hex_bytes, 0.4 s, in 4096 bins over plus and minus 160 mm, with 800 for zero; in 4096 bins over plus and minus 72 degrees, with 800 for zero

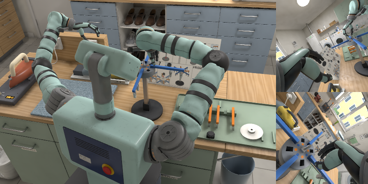R 30 676 1036, 13 99 1, 24 -4 97, 18, tips 12 24 104, 20 54 105, 6 55 106. L -283 664 1267, 49 84 -23, -87 43 -25, 48, tips 13 -9 104, 18 -70 105, 3 -70 105. Base. Camera 1879, -4 64 77, 100 7 0

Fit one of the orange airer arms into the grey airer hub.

4338DC6F882780B970C1E80080080080080D8008008008008038047FD800800800680800800800800800800800800800800800800
